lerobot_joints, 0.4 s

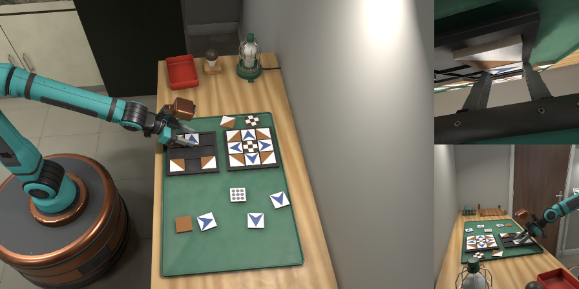R joints 0 -9 125 20 11 -23, 703 14 896, 79 7 -60, -8 100 0, 49. Camera 843 -811 1935, -3 61 -80, 100 1 -3
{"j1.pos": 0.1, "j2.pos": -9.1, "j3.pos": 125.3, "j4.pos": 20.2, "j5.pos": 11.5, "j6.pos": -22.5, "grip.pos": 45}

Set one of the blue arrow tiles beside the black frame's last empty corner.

{"j1.pos": 0.1, "j2.pos": -9.2, "j3.pos": 125.1, "j4.pos": 19.6, "j5.pos": 11.9, "j6.pos": -21.9, "grip.pos": 57}
